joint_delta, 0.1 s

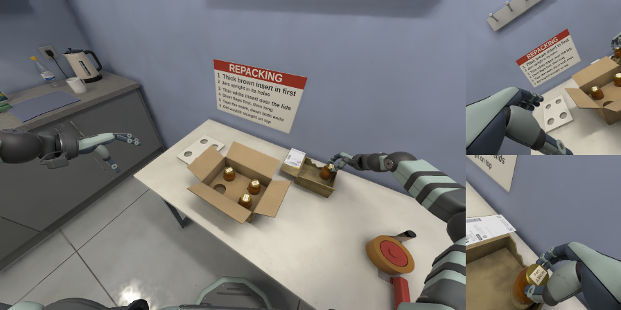R joints 92 61 74 63 35 -10 -58, 620 -443 82, 10 34 -93, 96 -27 0, 33, tips 13 15 104, 20 60 105, 5 61 105, -8 34 51. L joints 155 89 55 109 63 -25 -71, 449 337 300, 10 -42 -90, -91 33 -25, 81, tips 13 10 103, 18 -89 104, 3 -89 105, -11 -90 102. Torso joints 710. Base. Head 2 46. Camera 134 3 645, 69 3 -72, 4 -100 0

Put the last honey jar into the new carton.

R517503499506515500500485t502523494i498489497m500488496r500500499 L500501500500501500500500 B500500500 E500500
